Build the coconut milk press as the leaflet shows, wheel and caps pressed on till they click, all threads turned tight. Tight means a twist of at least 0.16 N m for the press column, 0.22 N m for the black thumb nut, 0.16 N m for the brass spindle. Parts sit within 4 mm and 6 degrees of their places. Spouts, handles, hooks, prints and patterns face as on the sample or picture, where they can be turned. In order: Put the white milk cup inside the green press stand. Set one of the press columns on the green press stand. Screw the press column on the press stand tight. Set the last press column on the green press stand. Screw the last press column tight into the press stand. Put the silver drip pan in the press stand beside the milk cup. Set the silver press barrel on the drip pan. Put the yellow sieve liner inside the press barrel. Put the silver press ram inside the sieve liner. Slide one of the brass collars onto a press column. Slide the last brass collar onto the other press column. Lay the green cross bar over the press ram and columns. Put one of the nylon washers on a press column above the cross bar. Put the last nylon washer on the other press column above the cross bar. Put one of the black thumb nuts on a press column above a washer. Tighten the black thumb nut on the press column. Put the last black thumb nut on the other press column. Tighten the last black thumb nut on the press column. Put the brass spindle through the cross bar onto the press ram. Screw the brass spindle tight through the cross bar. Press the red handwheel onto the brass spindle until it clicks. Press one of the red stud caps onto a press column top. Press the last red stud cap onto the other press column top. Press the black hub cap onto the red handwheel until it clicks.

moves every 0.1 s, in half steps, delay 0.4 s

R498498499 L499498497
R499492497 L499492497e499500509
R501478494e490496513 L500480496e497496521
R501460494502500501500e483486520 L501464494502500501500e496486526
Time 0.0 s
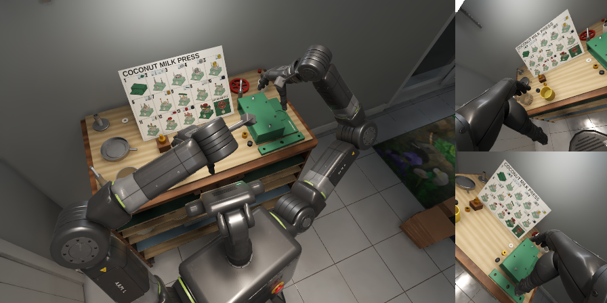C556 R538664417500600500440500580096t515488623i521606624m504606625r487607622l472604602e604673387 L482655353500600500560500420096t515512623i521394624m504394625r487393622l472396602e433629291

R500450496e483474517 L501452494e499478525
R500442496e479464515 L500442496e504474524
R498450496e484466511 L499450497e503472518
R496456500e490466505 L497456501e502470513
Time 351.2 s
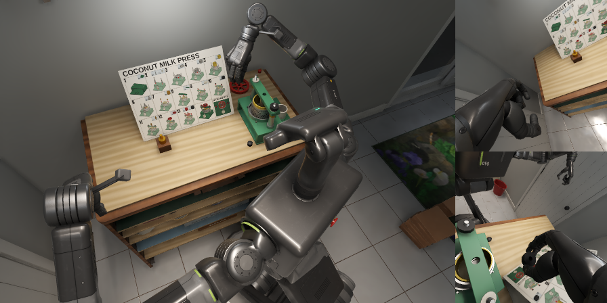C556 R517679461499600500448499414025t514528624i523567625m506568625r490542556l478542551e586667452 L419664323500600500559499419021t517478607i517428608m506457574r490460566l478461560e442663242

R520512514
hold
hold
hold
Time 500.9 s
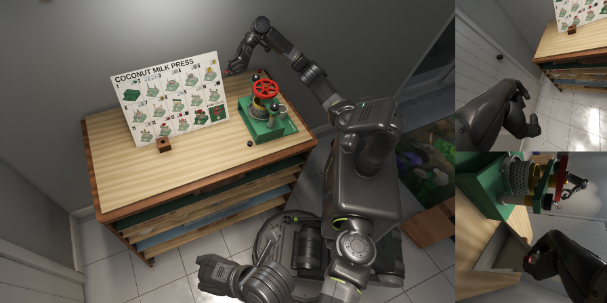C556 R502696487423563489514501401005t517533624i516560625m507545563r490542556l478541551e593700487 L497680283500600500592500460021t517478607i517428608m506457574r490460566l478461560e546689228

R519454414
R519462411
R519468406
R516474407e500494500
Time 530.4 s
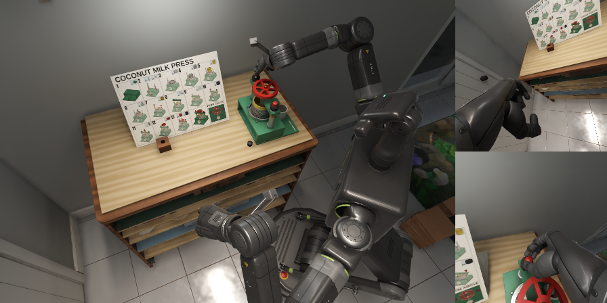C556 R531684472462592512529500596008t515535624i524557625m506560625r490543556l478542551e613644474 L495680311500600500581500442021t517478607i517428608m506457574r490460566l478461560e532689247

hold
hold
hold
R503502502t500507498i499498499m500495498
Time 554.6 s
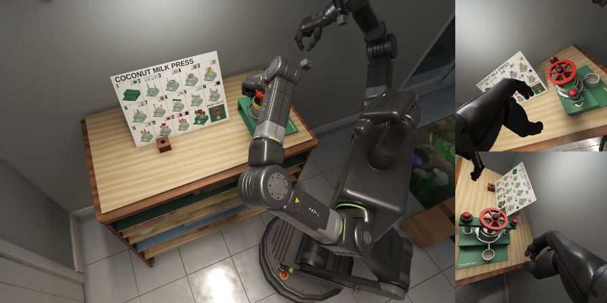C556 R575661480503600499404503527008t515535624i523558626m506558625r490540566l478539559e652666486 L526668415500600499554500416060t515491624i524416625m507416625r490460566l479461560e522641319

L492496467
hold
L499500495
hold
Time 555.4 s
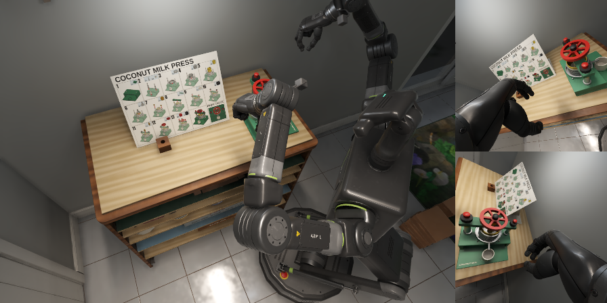C556 R575661480503600499404503527008t515535624i523558626m506558625r490540566l478539559e652666486 L519666392500600499560499420060t515491624i524416625m507416625r490460566l479461560e520643299

hold
hold
hold
hold
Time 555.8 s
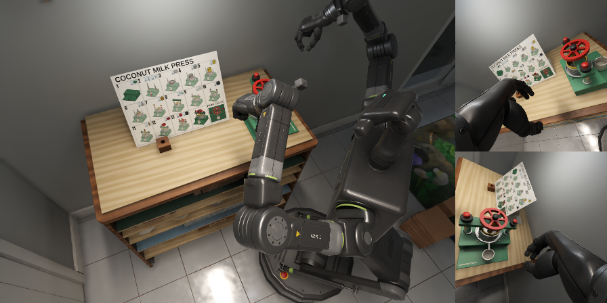C556 R575661480503600499404503527008t515535624i523558626m506558625r490540566l478539559e652666486 L519666392500600498560498420060t515491624i524416625m507416625r490460566l479461560e520643299

hold
hold
hold
hold
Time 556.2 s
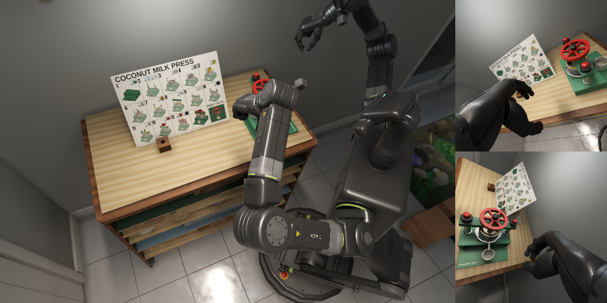C556 R575661480503600499404503527008t515535624i523558626m506558625r490540566l478539559e652666486 L519666392500600498560498420060t515491624i524416625m507416625r490460566l479461560e520643299

done
